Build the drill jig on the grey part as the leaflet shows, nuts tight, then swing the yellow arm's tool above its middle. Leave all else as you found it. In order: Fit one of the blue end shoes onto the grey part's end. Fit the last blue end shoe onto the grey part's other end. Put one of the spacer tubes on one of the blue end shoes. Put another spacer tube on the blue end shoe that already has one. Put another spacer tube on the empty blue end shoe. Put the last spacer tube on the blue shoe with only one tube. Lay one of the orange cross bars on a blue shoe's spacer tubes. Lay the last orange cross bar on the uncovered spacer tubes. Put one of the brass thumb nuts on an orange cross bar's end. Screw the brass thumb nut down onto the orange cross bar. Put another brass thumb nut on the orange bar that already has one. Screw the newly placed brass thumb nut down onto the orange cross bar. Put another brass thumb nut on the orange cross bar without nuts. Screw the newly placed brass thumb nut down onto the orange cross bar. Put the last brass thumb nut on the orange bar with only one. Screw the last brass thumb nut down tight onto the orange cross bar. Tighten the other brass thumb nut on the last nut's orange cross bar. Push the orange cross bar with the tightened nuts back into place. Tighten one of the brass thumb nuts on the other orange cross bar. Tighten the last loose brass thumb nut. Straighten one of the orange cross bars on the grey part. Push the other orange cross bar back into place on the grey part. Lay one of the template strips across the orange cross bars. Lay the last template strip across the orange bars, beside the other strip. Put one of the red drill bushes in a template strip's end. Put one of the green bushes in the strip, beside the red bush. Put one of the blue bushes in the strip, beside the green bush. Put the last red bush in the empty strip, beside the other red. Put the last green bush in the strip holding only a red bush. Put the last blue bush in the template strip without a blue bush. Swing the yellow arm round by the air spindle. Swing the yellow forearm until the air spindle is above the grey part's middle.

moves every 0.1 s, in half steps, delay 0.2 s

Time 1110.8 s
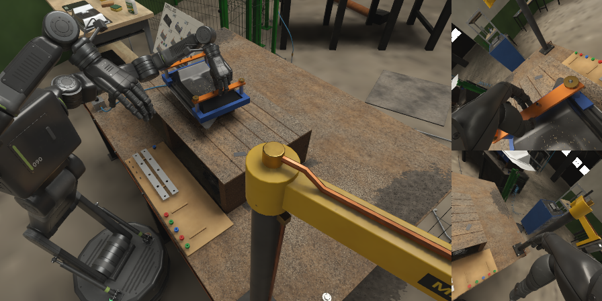C546 R432613399499600500594500466096t515488623i521606624m504606625r487607622l472604602e367593345 L483677507500600500449500586023t515473624i524436626m506436625r490460563l479461557e404659527

Lt503472490r500500497l500500498
Lm500512495r500500497l500500498
hold
Lr500499498l500499498
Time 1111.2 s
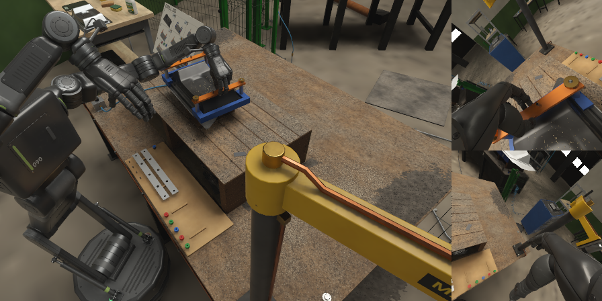C546 R432613399499600500594500466096t515488623i521606624m504606625r487607622l472604602e367593345 L484677507500600500449500586022t515473624i525436626m507436625r491460559l479460554e404659527

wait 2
L496492499r499499498l500499499
L496488499
L494488500500498500500
L489490500r500498499l500499499
L489496500501498498500
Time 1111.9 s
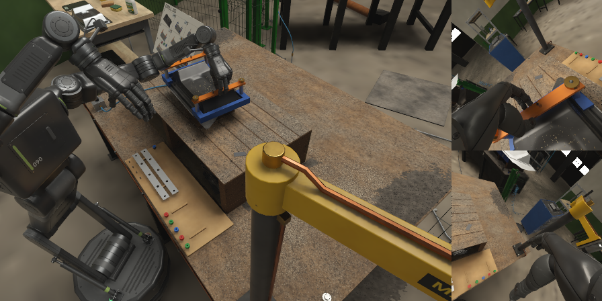C546 R432613399499600500594500466096t515488623i521606624m504606625r487607622l472604602e367593345 L484677507500600500449500586022t516473624i525436626m507436625r490459556l478459552e404659527

L492500499
hold
hold
hold
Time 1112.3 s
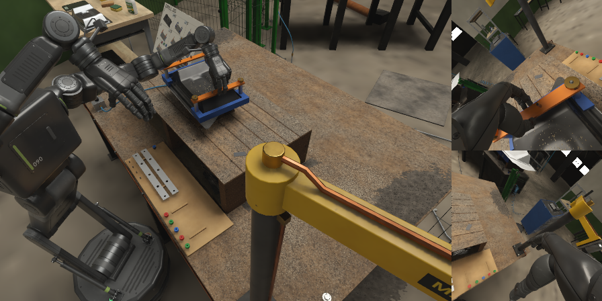C546 R431613399499600500594500466096t515488623i521606624m504606625r487607622l472604602e367593345 L483677508501600500448500585022t515473624i525436626m507436625r490457556l478458551e402659528

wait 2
L497494497
L497490497t504472490
L497490497500498500500
L497492497500496500500
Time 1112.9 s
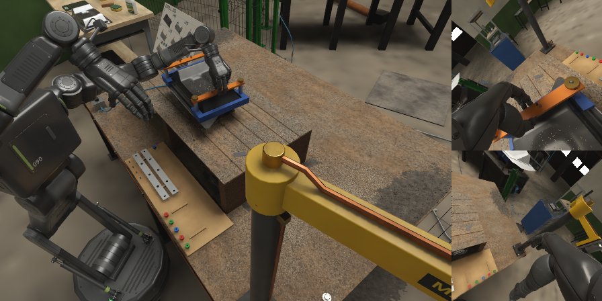C546 R432613399499600500594500466096t515488623i521606624m504606625r487607622l472604602e367593345 L483677507500600500448500585022t515473624i525437626m507436625r490457556l478458551e403659528

L496498499
L494502498
hold
L497500497
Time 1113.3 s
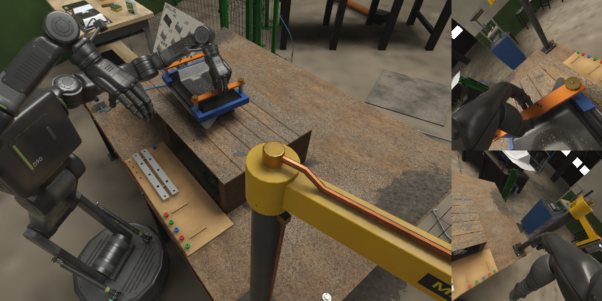C546 R432613399499600500594500466096t515488623i521606624m504606625r487607622l472604602e367593345 L483677507500600500446500584022t515473624i525437626m507436625r490457556l478458551e402659528

Lt505471490
hold
hold
L496496499
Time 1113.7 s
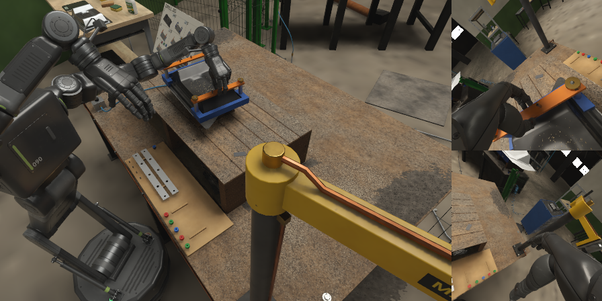C546 R431613399499600500594500466096t515488623i521606624m504606625r487607622l472604602e367593345 L483677507500600500446500584022t515473624i525437626m507436625r490457556l478458551e402659528

L497492497
L497492497500498500500
L497494497500496500500
L496498499
L496502499
hold
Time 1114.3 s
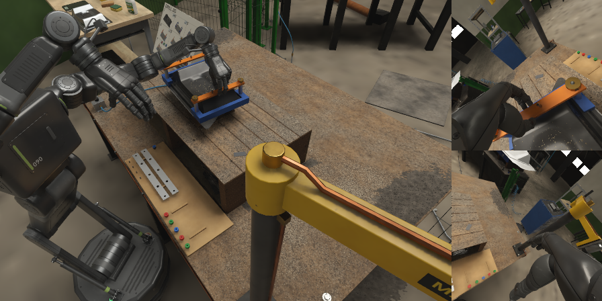C546 R432613399499600500594500466096t515488623i521606624m504606625r487607622l472604602e367593345 L483677507500600500445500584022t515474624i525437626m507436625r490457556l478458551e402659528

Lt506471490
hold
hold
hold
Lt503485496i498508498m499506498
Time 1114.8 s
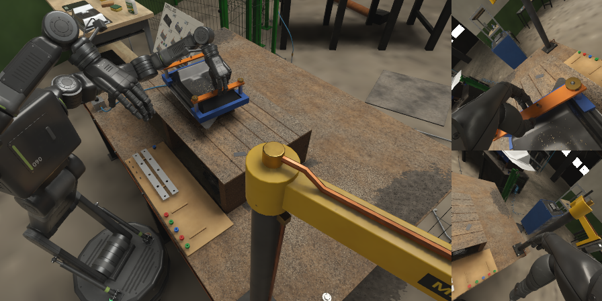C546 R431613399499600500594500466096t515488623i521606624m504606625r487607622l472604602e367593345 L483677507500600500445500584023t515474624i525436626m507436625r490457556l478458551e402659528

Lt499500500i500501500m500501500
Lt500501500i500499500m500499500
L498502499t500501500i500498500m500498500
Lt501501500i500498500m500498500
Lt501502500i500497500m500497500
Lt500507500i500491500m500492500r500502504l500502503
Lt500505500i499492500m500494500l500501503
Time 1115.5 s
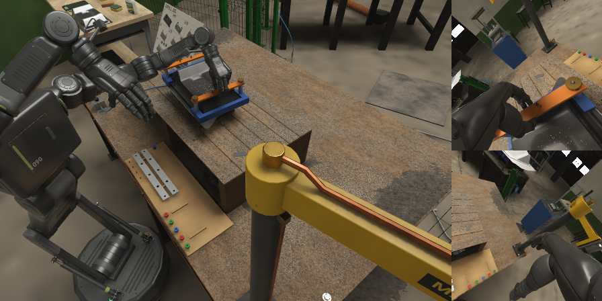C546 R432613399499600500594500466096t515488623i521606624m504606625r487607622l472604602e367593345 L483678507500600500445500583028t515477625i525434626m507433625r490457556l478458551e402660528

Lt500502500m500496500r500502507l500501503
Ll501502504
Lt500499500r500500504
Lr500500502l501501503
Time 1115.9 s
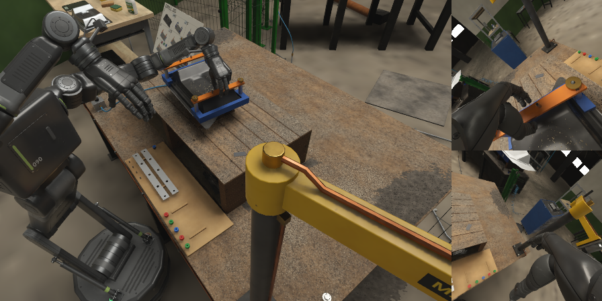C546 R431613399499600500594500466096t515488623i521606624m504606625r487607622l472604602e367593345 L483678507500600500445500583040t515481625i524426626m507427625r490460562l478459554e402660528

L496494499r500500502
L496490499l500500502
L497478497r500500501
L497464497
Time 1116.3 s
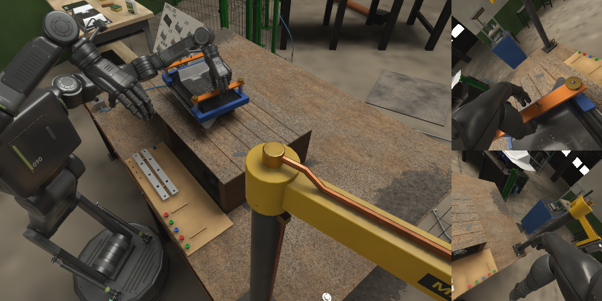C546 R432613399499600500594500466096t515488623i521606624m504606625r487607622l472604602e367593345 L483677507500600500445500583040t515481625i524426626m507426625r490460565l479461558e402659528

L492452486500496500500
L486450469500490500500
L476458444501480498500e486496516
L465474416501470498500e474504524
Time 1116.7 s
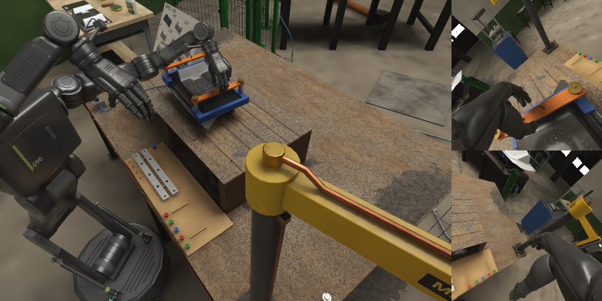C546 R432613399499600500594500466096t515488623i521606624m504606625r487607622l472604602e367593345 L482670506500600500443500582040t515481625i524426626m507426625r490460566l478461559e403657527

L453492397500464500500e469508527
L445504390500464500500
L440518399497466501500
L435534405497470501500
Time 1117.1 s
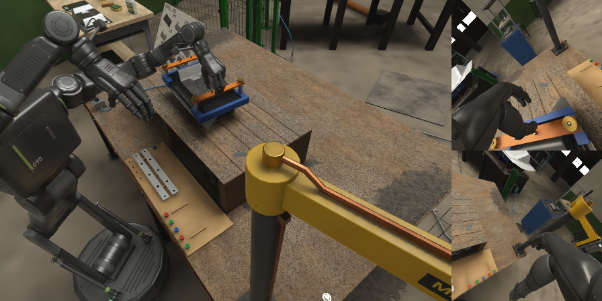C546 R431613399499600500594500466096t515488623i521606624m504606625r487607622l472604602e367593345 L475666489500600501427499569040t515481625i524426626m507426625r490460566l478461559e398658532

L431550421497472501500
L428568435498474499500
L432582447500474500500
L436590453499472502500
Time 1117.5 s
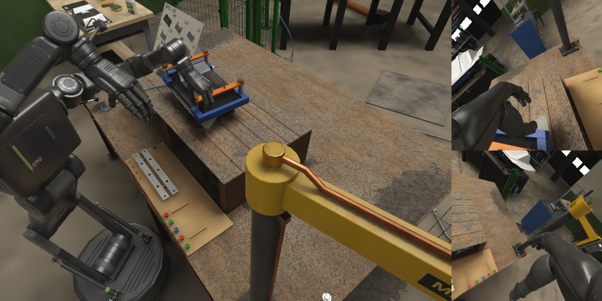C546 R432613399499600500594501466096t515488623i521606624m504606625r487607622l472604602e367593345 L462675471500600501415500552040t515481625i524426626m507426625r490460566l478461559e393660536

L439594458499470502500
L440596465500468500500
L440598471498464499500
L437598479498462499500
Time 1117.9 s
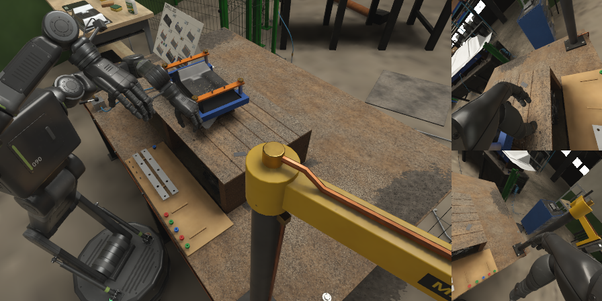C546 R431613399499600500594500466096t515488623i521606624m504606625r487607622l472604602e367593345 L450694462500600501406500534040t515481625i524426626m507426625r490460566l478461559e389663538

L435598491500460500500
L434594501500460500500
L432592511500460500500
L429588518500460500500
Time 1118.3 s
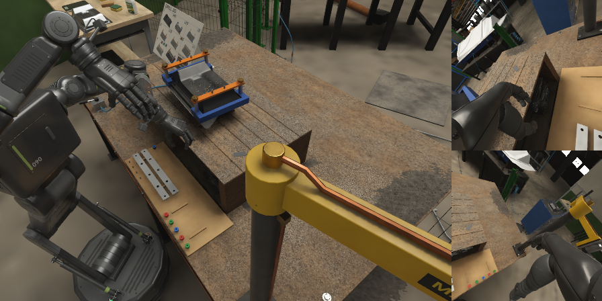C546 R431613399499600500594500466096t515488623i521606624m504606625r487607622l472604602e367593345 L437714459500600500400500508040t515481625i524426626m507426625r490460566l478461559e387672536

L428586527502458501500
L426584532502458501500e468534501
L427582535502460501500e467530503
L428582539500460500500
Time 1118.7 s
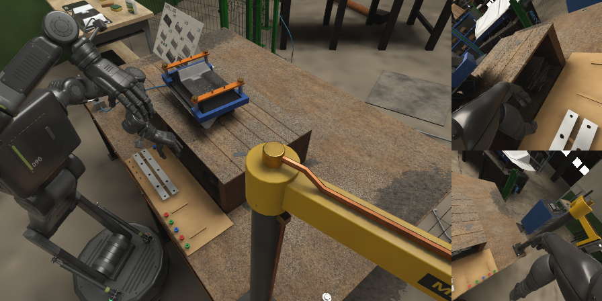C546 R431613399499600500594500466096t515488623i521606624m504606625r487607622l472604602e367593345 L423732464500600500402500479040t515481625i524426626m507426625r490460566l478461559e381681536

L429584542500460500500
L431586542500462500500
L439580537502468501500
L459564525502480501500
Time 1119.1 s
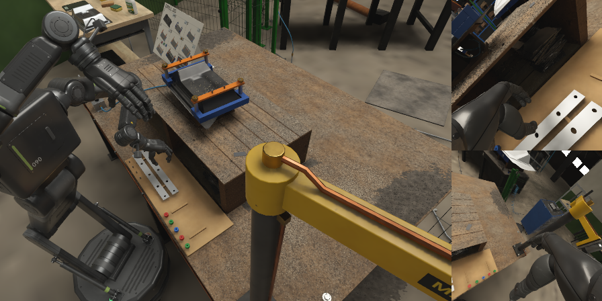C546 R431613399499600500594500466096t515488623i521606624m504606625r487607622l472604602e367593345 L409750472500600500412500453040t515481625i524426626m507426625r490460566l478461559e372687537

L478544513502488501500
L492520504
hold
hold
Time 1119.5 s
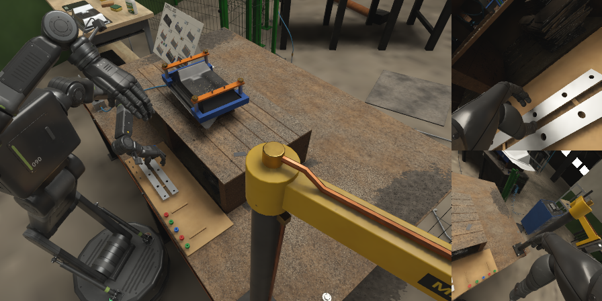C546 R431613399500600500594500466096t515488623i521606624m504606625r487607622l472604602e367593346 L401762477500600500419500441040t515481625i524426626m507426625r490460566l478461559e367690536

hold
hold
hold
L503498499
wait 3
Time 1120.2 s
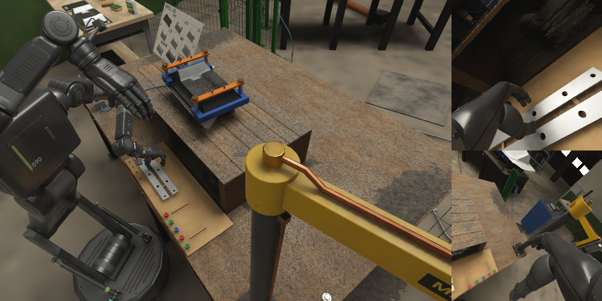C546 R431613399500600500594500466096t515488623i521606624m504606625r487607622l472604602e367593346 L402762477500600500419500441040t515481625i524426626m507426625r490460566l478461559e368690536

L500510500t500499500i500501500
L500522500
L498528499
L499524497
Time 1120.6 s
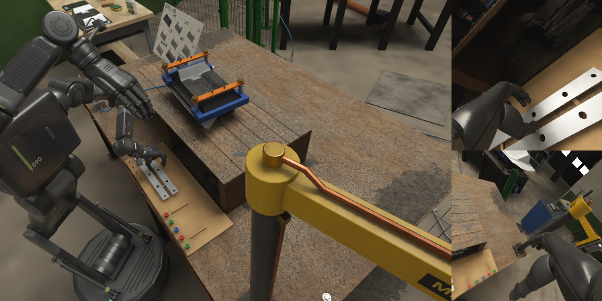C546 R431613399500600500594500466096t515488623i521606624m504606625r487607622l472604602e367593346 L402764477500600500419500441039t515480625i524426626m507426625r490460566l478461559e367691535

L499514497
hold
hold
Lt499502500
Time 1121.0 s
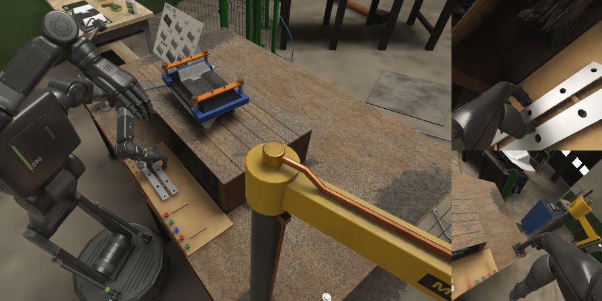C546 R431613399500600500594500466096t515488623i521606624m504606625r487607622l472604602e367593346 L402768477500600500419500441037t515478624i524427626m507426625r490460566l478461559e366693535

hold
Lt500496500i500507500m500505500
hold
Lt500495500i500507499m500505500
Lt500501500i500503499m500505500
Lm500505500
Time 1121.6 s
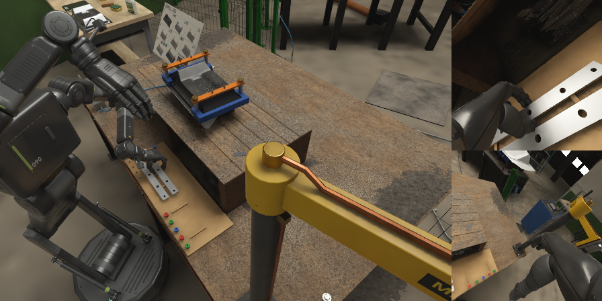C546 R431613399500600500594500466096t515488623i521606624m504606625r487607622l472604602e367593346 L402768477500600500419500441030t515477625i524432626m507431625r490460566l478461559e366693535

Lt500494499i499504499m499501499
Lt501483497i499507499m499503498r500500498l501499499
Lt502475493i499510497m499507496r500500497l501500497
Lt502475493i498512497m500510497r500500497l501500497
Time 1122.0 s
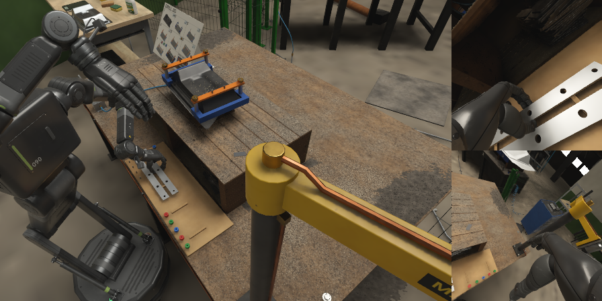C546 R431613399500600500594500466096t515488623i521606624m504606625r487607622l472604602e367593346 L402768477500600500419500441028t515476625i524434625m506433625r490460565l479461559e366693535

Li498513496m500511496r500500497
Li498514496r500500497l500500498
Lr500500497l500500498
Lr500500497l500499498
hold
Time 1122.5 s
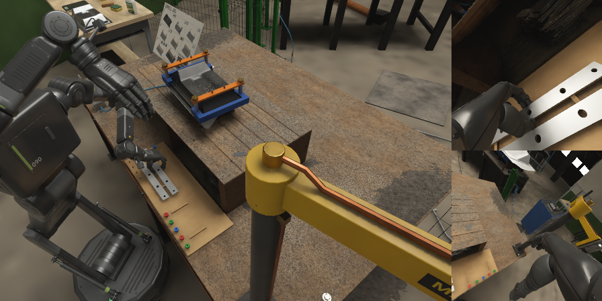C546 R431613399500600500594500466096t515488623i521606624m504606625r487607622l472604602e367593346 L402768477500600500419500441027t515475624i524434626m507433625r490460561l479461555e366693535

L501492498i498513496r500499497l500499498
L501484498
L501476498
L501468498r499499499l500499499e512482509
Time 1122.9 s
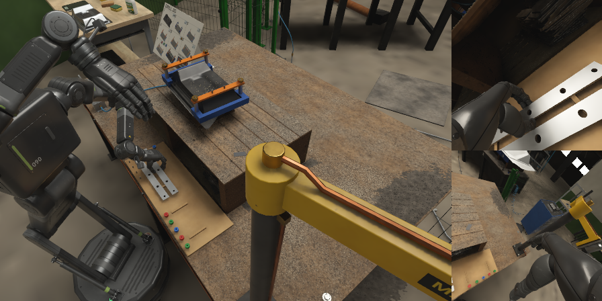C546 R431613399500600500594500466096t515488623i521606624m504606625r487607622l472604602e367593346 L402767477500600500419500441027t515475625i524434626m507433625r490459558l479460553e367692535

L506452496
L516434491500498500500
L533418480500496500500r500498499
L548406473500496500500
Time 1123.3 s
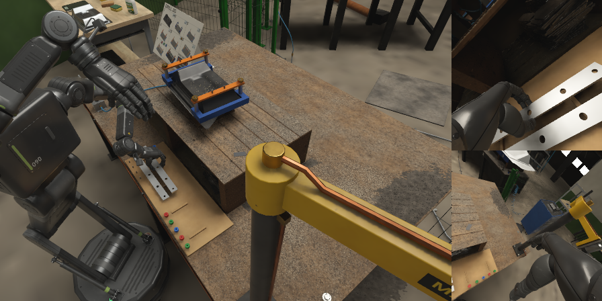C546 R431613399500600500594500466096t515488623i521606624m504606625r487607622l472604602e367593345 L403760477500600500419500441027t515475625i524434625m507433625r490458556l478459551e369689536

L559400473500496500500
L563398474500496500500e550496480
L563398481
L562396487500498500500e559474484
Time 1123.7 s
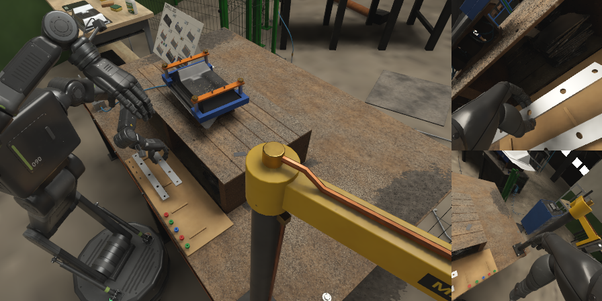C546 R431613399500600500594500466096t515488623i521606624m504606625r487607622l472604602e367593345 L413741473500600500421500439027t515475624i524434625m507433625r490457556l478459551e377689533

L556394498e566438499
L552390509501500498500e562410512
L543390522501504498500e532410523
L535392532500506500500e505418532
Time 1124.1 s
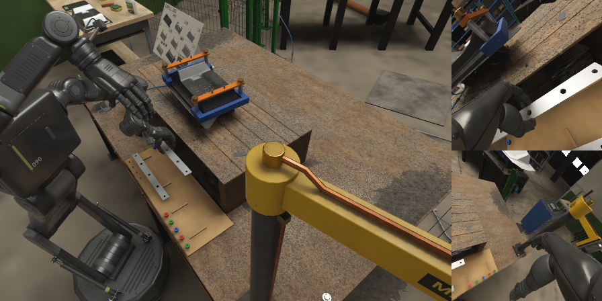C546 R431613399499600500594500466096t515488623i521606624m504606625r487607622l472604602e367593346 L425720471500600500422500438027t515475625i524434625m507433625r490457556l478459551e390678531

L528392545500508500500
L523392553500508500500
L516394561500508500500
L512396564500510500500
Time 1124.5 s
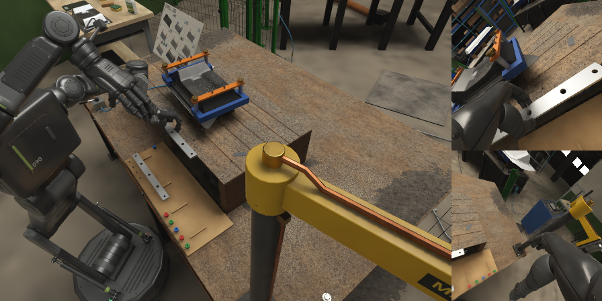C546 R432613399499600500594500466096t515488623i521606624m504606625r487607622l472604602e367593345 L432699478500600500419500441027t515475625i524434625m507433625r490457556l478459551e388662539

L508402569501510498500
L509402572501510498500
L513408573500508500500e408400523
L523410577e424432514
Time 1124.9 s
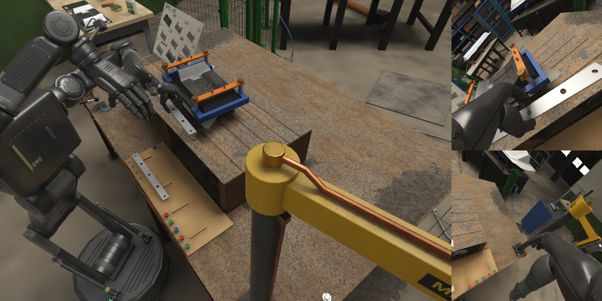C546 R431613399499600500594500466096t515488623i521606624m504606625r487607622l472604602e367593345 L435680492500600501416500446027t515475624i523434625m507433625r490457556l478459551e373639547

L542432577498500499500e460468504
L562450581501496498500e494494500
L575474586501494498500e511512500
L577490586e518516498
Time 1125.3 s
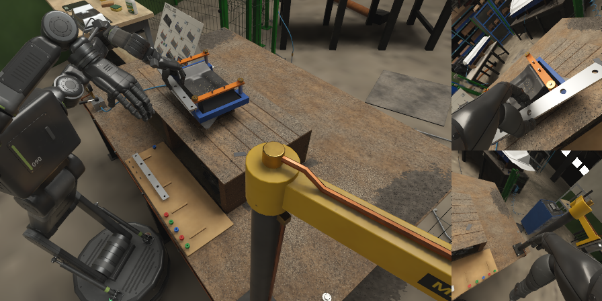C546 R431612399500600500594500466096t515488623i521606624m504606625r487607622l472604602e367593345 L442664508500600500414500449027t514475624i523434625m507433625r490457556l478459551e364631549

L573500591e516512497
L565502595
L559506599
L554514595503502499500
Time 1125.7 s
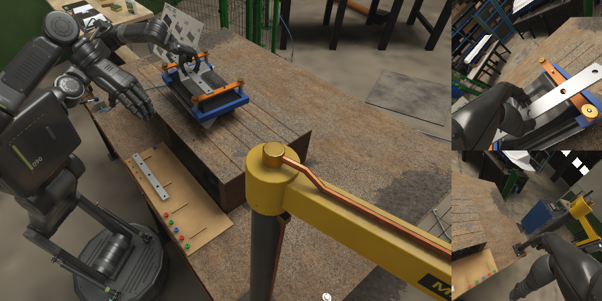C546 R432613399499600500594500466096t515488623i521606624m504606625r487607622l472604602e367593345 L457662527500600499415500447027t514475624i523434625m507433625r490457556l478459551e368634548

L541524573
L526530546t504476492
L512520519
hold
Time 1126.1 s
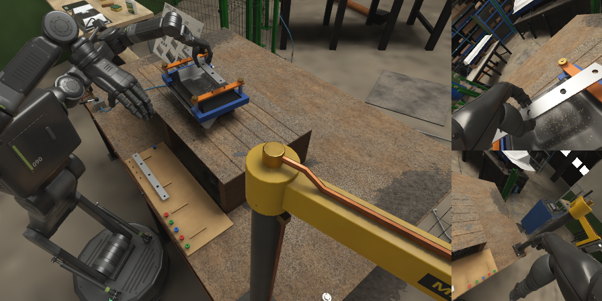C546 R431613399500600500594500466096t515488623i521606624m504606625r487607622l472604602e367593345 L467666545500600500415500448027t514475624i523434625m507433625r490457556l478459551e371637548

L500498496500502500500
hold
L499496497500500500500
hold
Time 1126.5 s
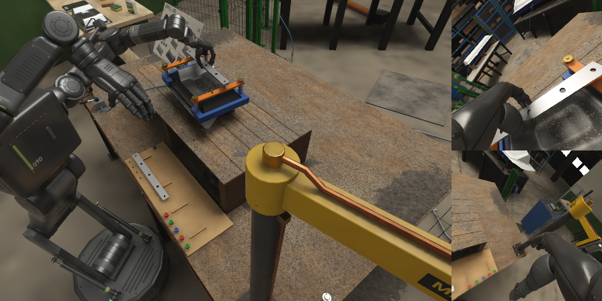C546 R431613399500600500594500466096t515488623i521606624m504606625r487607622l472604602e367593345 L468668546500600500414500448027t516475624i524433626m507433625r490457556l478459551e371637548

hold
L497500497t502476493
L497504497
L497506497
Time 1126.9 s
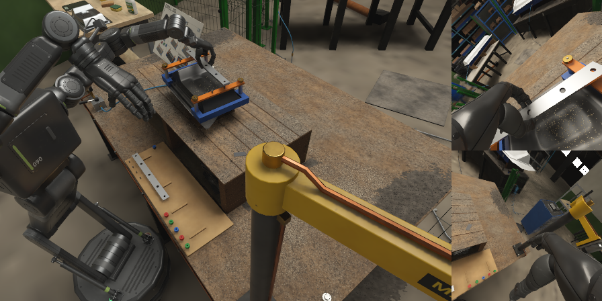C546 R431613399499600500594500466096t515488623i521606624m504606625r487607622l472604602e367593345 L468669546500600500415500448027t516475624i524433626m507433625r490457556l478459551e371637548

L497506497
L497508497
L499508497
L499508497
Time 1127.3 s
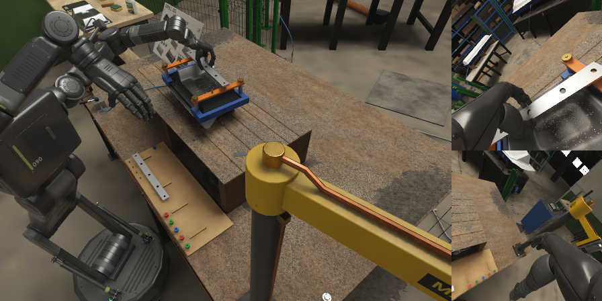C546 R431613399499600500594500466096t515488623i521606624m504606625r487607622l472604602e367593345 L468671546500600500414500448027t515475624i523434625m507433625r490457556l478459551e370636548

L499506497
L496506499
L496508499
L496508499
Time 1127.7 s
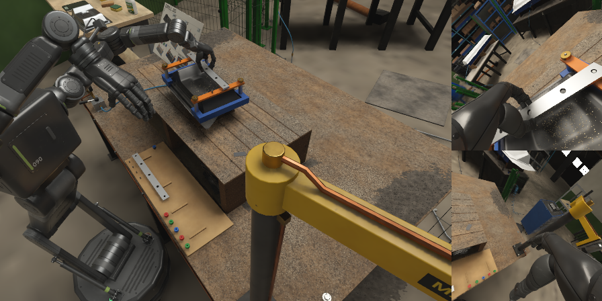C546 R431613399499600500594500466096t515488623i521606624m504606625r487607622l472604602e367593345 L468673546500600500415500448027t515475624i523434625m507433625r490457556l478459551e370636548

L499506497
hold
hold
L499500497t501482495i499510498m499508498
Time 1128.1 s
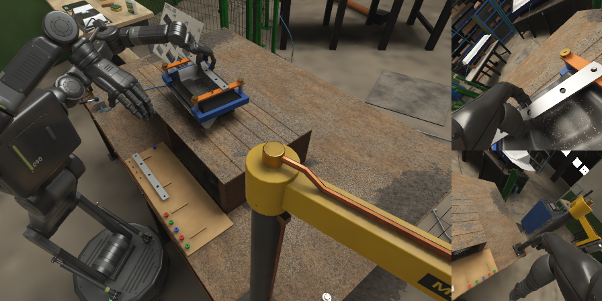C546 R431613399500600500594500466096t515488623i521606624m504606625r487607622l472604602e367593345 L468675546500600500414500448027t515475624i523434625m507433625r490457556l478459551e369635548

Lt500494499i500503499m500503499
Lt500501500i500499500m500499500
Lt500501500i500499500m500499500
Lt500501500i500498500m500498500
Lt500502500i500498500m500498500
Lt500505500i500494500m500495500r500501501l500501501
Li500494500m500495500r500501502l500501504
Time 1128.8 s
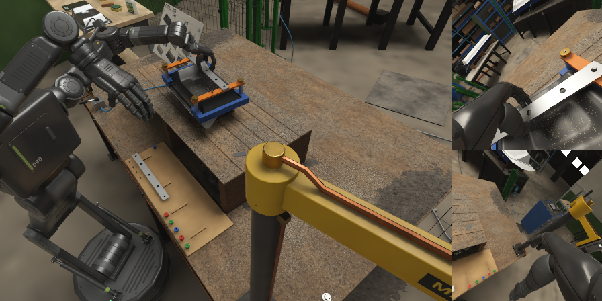C546 R431613399499600500594500466096t515488623i521606624m504606625r487607622l472604602e367593345 L468675546500600500415500448032t515477625i524431626m506431625r490457556l478459551e370636548

Lm500496500r500502506l500501503
Lt500501500r500501504l501501506
Lr500501506l501501504
Lr500501505l501501504
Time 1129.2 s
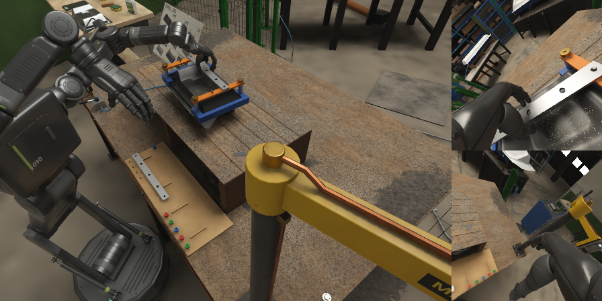C546 R431613399500600500594500466096t515488623i521606624m504606625r487607622l472604602e367593345 L468675546500600500414500448042t515482625i524425626m506426625r490459560l478460555e370636548

Lt500499500r500501503
L499492497r500500502
L499486497
L499474497
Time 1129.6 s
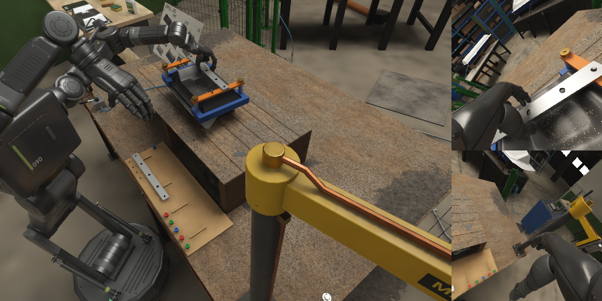C546 R431613399500600500594500466096t515488623i521606624m504606625r487607622l472604602e367593345 L468675546500600500414500448042t515482625i524425626m506425625r490460565l479461559e370636548

L495462496
L485456484
L470458467
L450476445
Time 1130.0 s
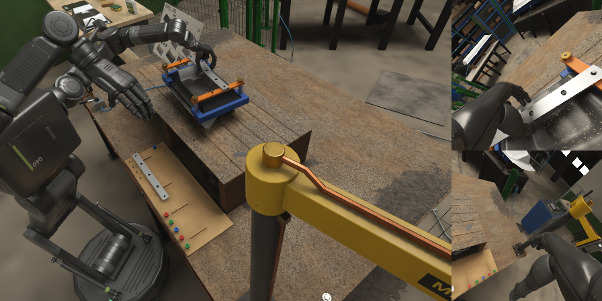C546 R431613399499600500594500466096t515488623i521606624m504606625r487607622l472604602e367593345 L468670546500600500415500448041t515481625i524425626m506425625r490460566l479461560e370636548

L432498425500498500500
L423514416
L423522414498498499500
L428530413497498501500
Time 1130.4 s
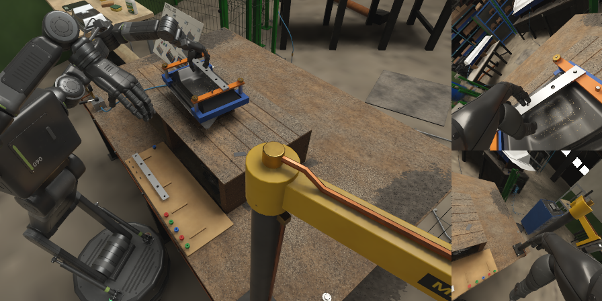C546 R431613399499600500594500466096t515488623i521606624m504606625r487607622l472604602e367593345 L457667534500600501415501447041t515481625i524425626m506425625r490460566l479461560e361628549

L433534411
L438536409
L443538406
L453540402
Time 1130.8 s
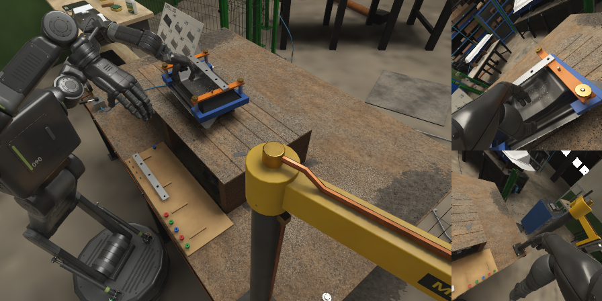C546 R431613399499600500594500466096t515488623i521606624m504606625r487607622l472604602e367593345 L443673517501600500416501446041t515481625i524425626m506425625r490460566l479461560e356624549

L467542400500504500500
L482550399499508502500
L494558402499512502500
L503566405499514502500
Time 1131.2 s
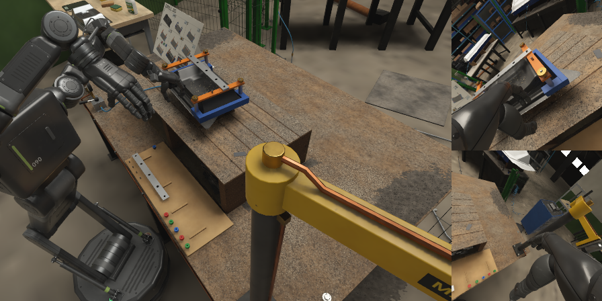C546 R431612399500600500594500466096t515488623i521606624m504606625r487607622l472604602e367593345 L434682497501600500415501448041t515481625i524425626m506425625r490460566l479461560e369634548

L506572410500514500500e584622459
L501578417500514500500
L494582423500514500500
L484590430500512500500
